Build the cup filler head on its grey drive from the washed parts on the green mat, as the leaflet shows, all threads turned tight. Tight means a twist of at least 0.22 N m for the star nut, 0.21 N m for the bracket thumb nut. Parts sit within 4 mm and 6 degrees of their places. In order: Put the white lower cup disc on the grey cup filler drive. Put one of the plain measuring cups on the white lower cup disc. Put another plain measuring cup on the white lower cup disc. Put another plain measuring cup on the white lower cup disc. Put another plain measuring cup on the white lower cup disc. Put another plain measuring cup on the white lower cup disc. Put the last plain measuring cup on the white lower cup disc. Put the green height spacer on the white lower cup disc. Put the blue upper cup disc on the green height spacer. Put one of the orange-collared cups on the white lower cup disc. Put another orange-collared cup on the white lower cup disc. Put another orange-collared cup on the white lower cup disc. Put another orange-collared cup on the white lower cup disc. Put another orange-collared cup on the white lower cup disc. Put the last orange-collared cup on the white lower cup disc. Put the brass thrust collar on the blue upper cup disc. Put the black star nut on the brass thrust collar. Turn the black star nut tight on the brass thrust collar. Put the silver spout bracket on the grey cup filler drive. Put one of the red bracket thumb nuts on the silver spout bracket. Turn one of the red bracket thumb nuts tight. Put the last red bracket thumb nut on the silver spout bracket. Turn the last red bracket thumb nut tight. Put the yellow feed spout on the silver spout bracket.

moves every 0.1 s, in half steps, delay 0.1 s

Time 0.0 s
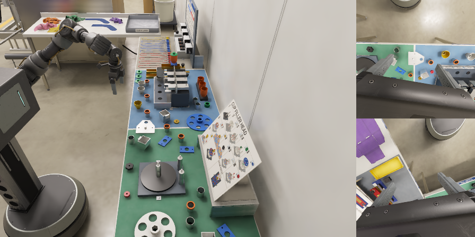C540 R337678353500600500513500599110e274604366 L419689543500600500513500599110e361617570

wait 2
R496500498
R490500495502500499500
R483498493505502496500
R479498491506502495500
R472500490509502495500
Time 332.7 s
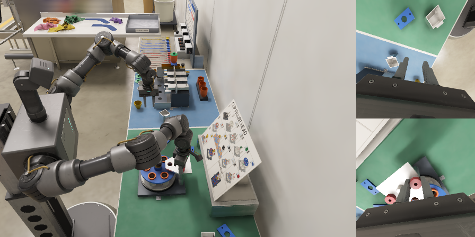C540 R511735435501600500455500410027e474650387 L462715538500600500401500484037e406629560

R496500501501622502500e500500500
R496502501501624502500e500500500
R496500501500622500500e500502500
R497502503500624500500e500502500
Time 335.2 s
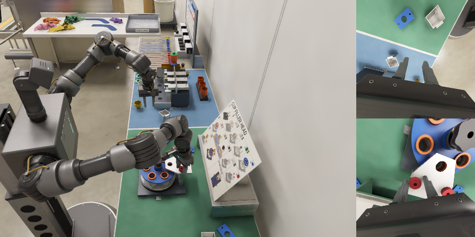C540 R510736435500600500424500565038e474648388 L462715537500600500401500484037e406629560

R500500500500376500500
R500498500500376500500e494486505
R500500500500378500500e499498498
R502500499500376500500e502504499
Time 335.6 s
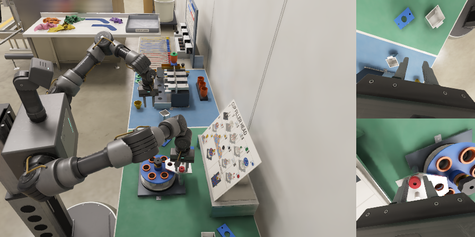C540 R510735436500600500400500494038e472645389 L462715538500600500401500484037e406629560

R500500500500378500500
R500500500500376500500e500500500
R498498501500376500500e500502497
R500500500500376500500e502504496
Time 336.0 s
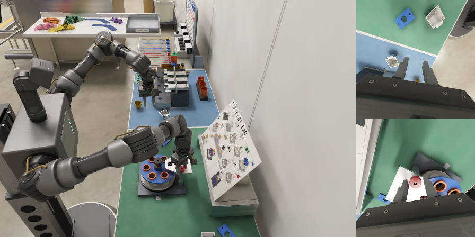C540 R510736435500600500449500414038e472645389 L462715538500600500401500484037e406629560

R500500500500376500500e499498498
R500500500500376500500e500500500
R500500500500376500500e500500500
R500500500500376500500e499498496
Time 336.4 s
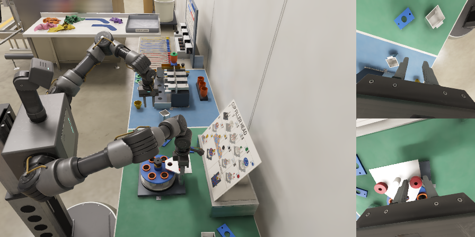C540 R510736435500600500522500402038e472645389 L462715537500600500401500484037e406629560

R499500498500376500500e499496498
R499500498500376500500e500498500
R500500500500378500500e502504499
R500500500500376500500e502504499
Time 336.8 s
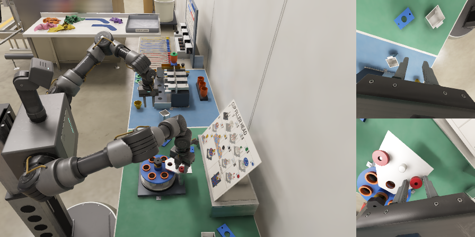C540 R510736435500600500589500454038e472644389 L462715537500600500401500484037e406629560

R500500500500376500500e500500500
R500498500500376500500e500498500
R500498500500376500500e500500500
R500500500500376500500
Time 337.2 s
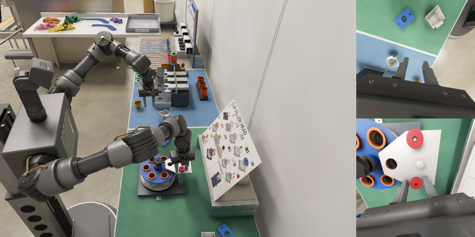C540 R510736435501600500588500548038e472645389 L462715538500600500401500484037e406629560

R500500500498394501462
R499500498498438501500
hold
hold
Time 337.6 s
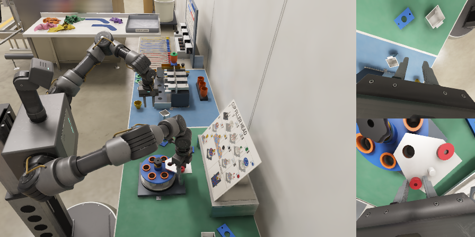C540 R510736435500600499555500584029e471642391 L462715538500600500401500484037e406629560

hold
hold
R500500500500518500500
R500500500500562500500
R500500500502602499500
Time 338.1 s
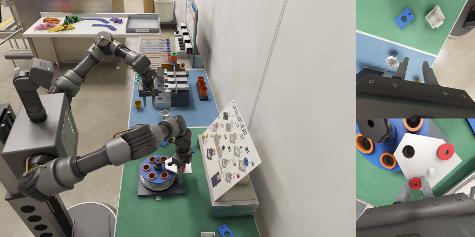C540 R510736436500600499562500578027e472644390 L462715538500600500401500484037e406629560

R502500499502622499500
R500500497502624499500
R500500497502624499500
R497500497500626500500e508518491
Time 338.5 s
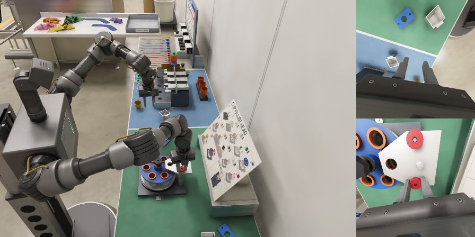C540 R510736436500600500598500517027e473648388 L462715538500600500401500484037e406629560

R497500497500624500500e502504496
R497500497500624500500
R497500497500626500500e500500497
R495500497500626500500e500496500
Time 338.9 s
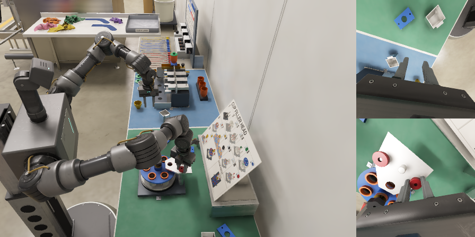C540 R510736436500600500577500436027e474650387 L462715538500600500401500484037e406629560

R495500497500624500500e500496500
R495500497500624500500e501500502
R493500498500622500500e502502499
R494500500500622500500e501502502
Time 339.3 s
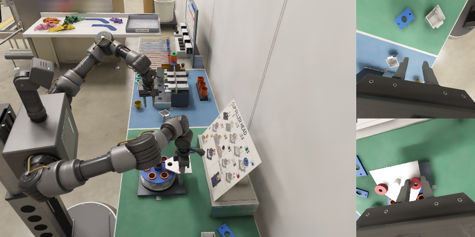C540 R511736435500600500489500401027e474650387 L462715538500600500401500484037e406629560

R494500500498624501500e498500501
R493500501500624500500e500498503
R493500501500624500500e500498503
R494500502501624502500e500498503
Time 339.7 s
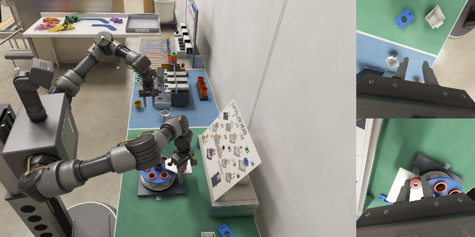C540 R510736435501600500423500436027e474650387 L462715537500600500401500484037e406629560

R494500502501622502500e501502504
R495500504500622500500e501504502
R495500504500624500500e500500500
R497500503500624500500e498498501
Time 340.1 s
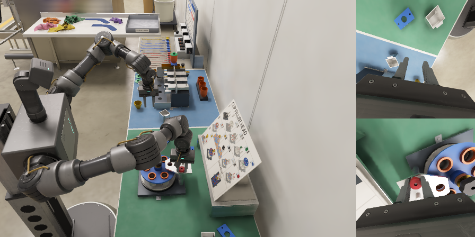C540 R510736435500600500404500528027e475650387 L462715537500600500401500484037e406629560

R498498504500624500500e498500501
R498498504500624500500e499500498
R500498503500624500500
R500498503500606500500e503512497
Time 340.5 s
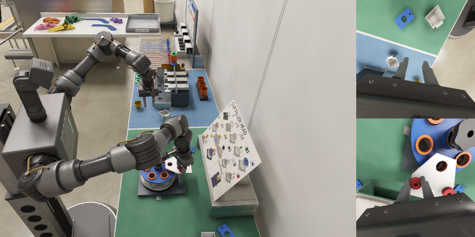C540 R510736435500600500451500587027e474650387 L462715537500600500401500484037e406629560

R500498503500562500500
hold
hold
R500498500502500499511
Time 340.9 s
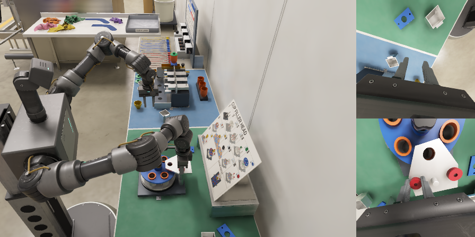C540 R510736435500600500497500600027e475652387 L462715537500600500401500484037e406629560

hold
hold
R500500500
R500500500500496500500
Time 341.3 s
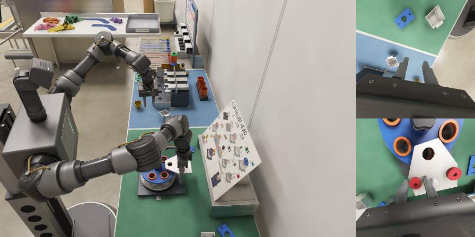C540 R510736435500600500497500600038e475652386 L462715538500600500401500484037e406629560

R500500500500464500500
R500500500500422500500
R500500500500394500500e492476509
R499500498500388500500
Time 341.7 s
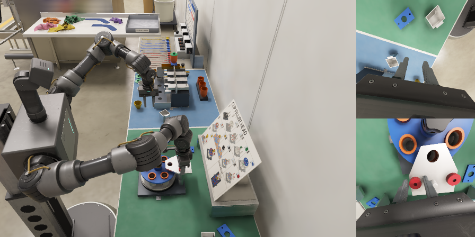C540 R510736435500600500463500593038e474650387 L462715538500600500401500484037e406629560

R500498500500386500500
R500500500500384500500
R500500500500386500500
R499500498500388500500e495490504
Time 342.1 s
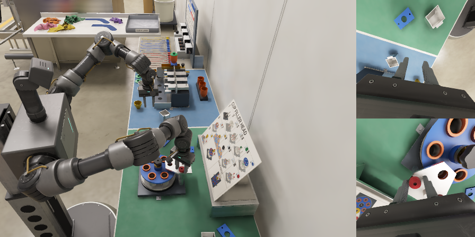C540 R510736435500600500407500538038e473645389 L462715537500600500401500484037e406629560

R500498500500386500500e498498501
R500498500500388500500e500502500
R500500500500388500500
R500500500500386500500e500500500
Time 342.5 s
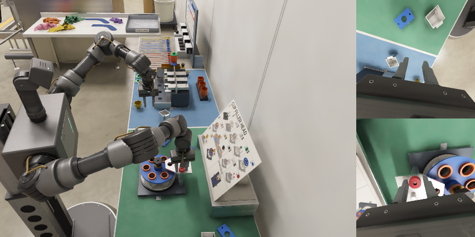C540 R510736435500600500408500461038e472645389 L462715537500600500401500484037e406629560

R500500500500386500500e502504496
R500500500500386500500
R502500499500386500500e499498498
R500498500500386500500e500502494
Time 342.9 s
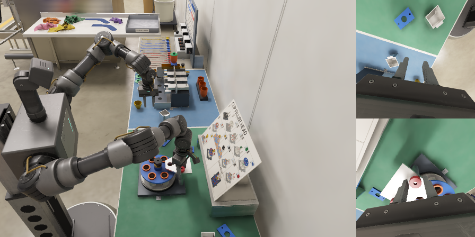C540 R510736435500600500455500411038e472645389 L462715537500600500401500484037e406629560

R500500500500384500500
R500500500500386500500e499498498
R500500500500388500500e502504496
R500500500500386500500
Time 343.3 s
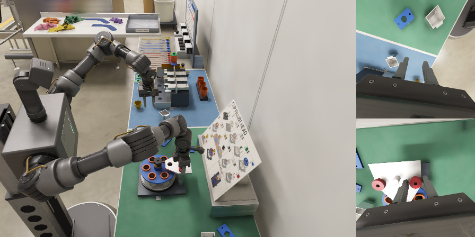C540 R510736435500600499533500406038e472644390 L462715537500600500401500484037e406629560

R500500497500386500500e499498498
R499498498500388500462e502504496
R500500500501422502500
R500500500500466500500
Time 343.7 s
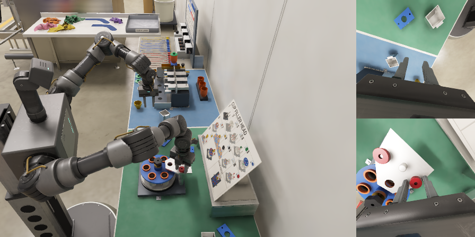C540 R510736435500600500594500465029e472645389 L462715538500600500401500484037e406629560

hold
R498500501500502500500
R498500501500540500500
R498500501500586500500
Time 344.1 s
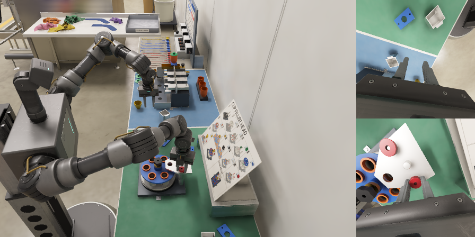C540 R510736435500600500595500470027e472645389 L462715537500600500401500484037e406629560

R498500501500616500500
R498500501500626500500
R497500500500628500500e506514495
R497500500500626500500e503506497
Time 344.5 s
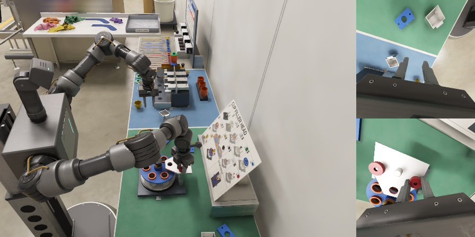C540 R510736435500600500555500417027e474649388 L462715537500600500401500484037e406629560

R497500500500624500500e502504496
R497500500500626500500e500500497
R497500500500624500500e500500497
R497500500500624500500e500500500
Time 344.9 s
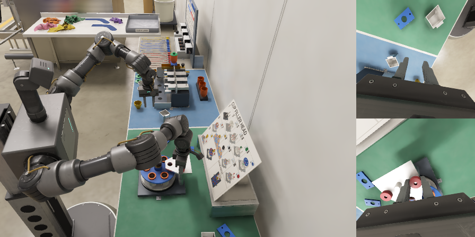C540 R510736435500600500460500408027e474650387 L462715538500600500401500484037e406629560

R497500500500624500500e499498498
R497500500500622500500e499498498
R497500500500604500500e499496498
R496500498500582500500
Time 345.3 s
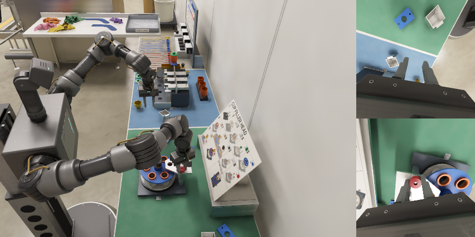C540 R510736435500600500408500460027e474650387 L462715538500600500401500484037e406629560

R496500498500564500500
R496500498500560500500e500498500
R496500498500560500500
R496500498500560500500
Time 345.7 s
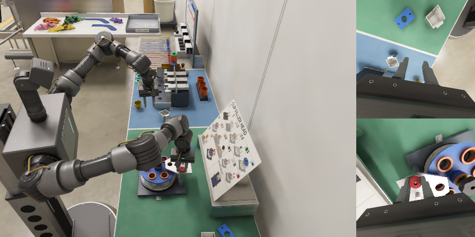C540 R510736435500600500401500515027e474650387 L462715538500600500401500484037e406629560

R496500498500560500500e500498500
R496500498500560500500
R496500498500560500500e500498503
R496500501500560500500e498496504
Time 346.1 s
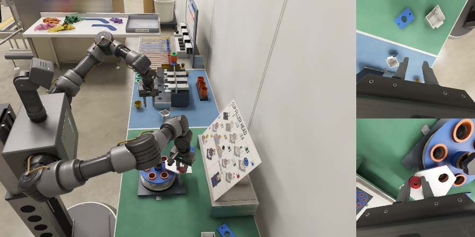C540 R510736435501600500416500554027e474650387 L462715537500600500401500484037e406629560

R496500501500548500500
R496500501501532502500
R500498500500498500500
hold
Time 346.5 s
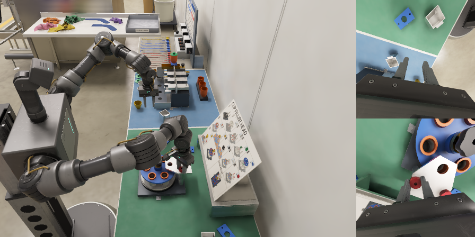C540 R510736435501600500434500575027e474650387 L462715537500600500401500484037e406629560

hold
hold
hold
R498498501500504500500
R498496501500512500500
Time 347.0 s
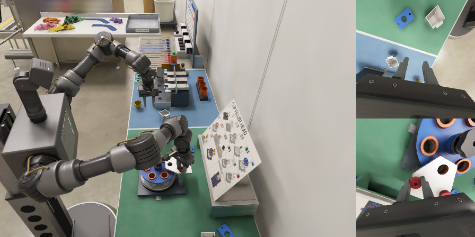C540 R510736435501600500430500572027e474650387 L462715537500600500401500484037e406629560

hold
R498496501500508500500
hold
hold
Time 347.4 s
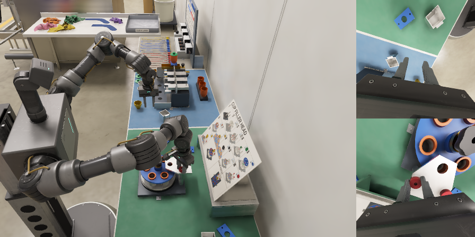C540 R510736435500600500434500575027e474650387 L462715537500600500401500484037e406629560

R498496501500502500510
hold
hold
hold
hold
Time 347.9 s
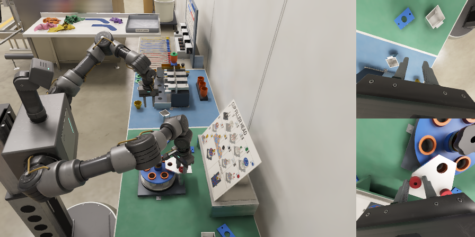C540 R510735435500600500434500575037e474650387 L462715538500600500401500484037e406629560

hold
hold
hold
R499476498 L489510520497492500500
R501452492e488462495 L478520545494484500540
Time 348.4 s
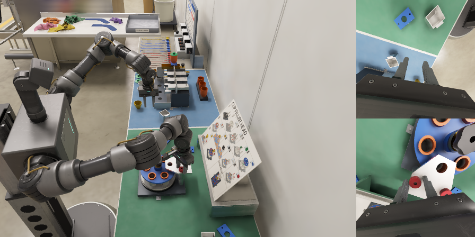C540 R510735435500600500434500575037e474650387 L462715537500600500401500484037e406629560

R504436462500494500500e485448471 L464532574490476498540
R509436428500486500500e487450440 L454540593489470496536
R514448400500482500500e490460418 L449544603488466495500
R517460385500480500500e488466413 L452546603488466495500
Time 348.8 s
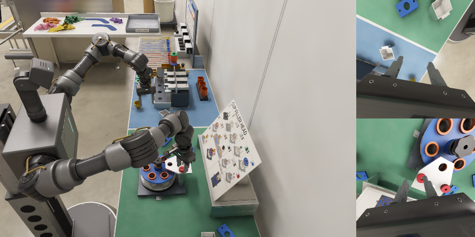C540 R511723426501600500430500571037e471639377 L454722554503600493406500466078e393638576

R517470382498480501500e485474415 L453546602489466494500e419570565
R516472391498482501500e483478425 L453546604490466495500
R513476412500484500500e484480442 L450546610489464494500
R507482441500488500500e488488462 L451546606491464492500e422564538
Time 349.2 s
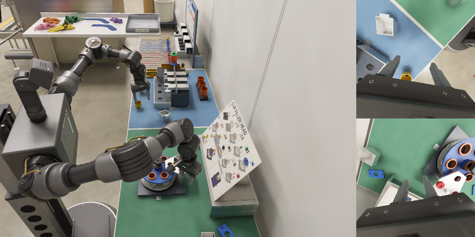C540 R515717405500600500422500562037e469636364 L446730572508599487415500447078e380648585

R504492468e494494484 L453552602492466491500e428570533
Re499498496 L458556595493468492500
L469554572495476494500
L483544541497486497500e478534508
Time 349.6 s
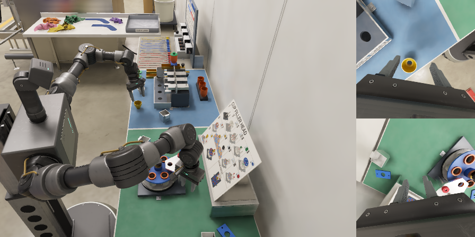C540 R516715397500600500419500558037e468634359 L436742595518597483432500426078e364663592

L493524517e491526505
R500500497
hold
hold
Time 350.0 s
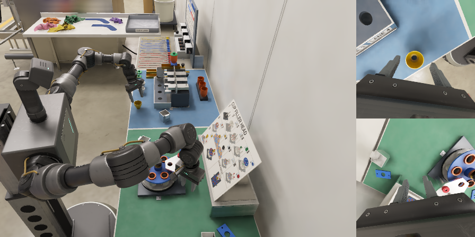C540 R516715397500600500419500558037e468634359 L434747598520597483435500424078e363666593

hold
L503522497499500498500
L504542499
L503550500
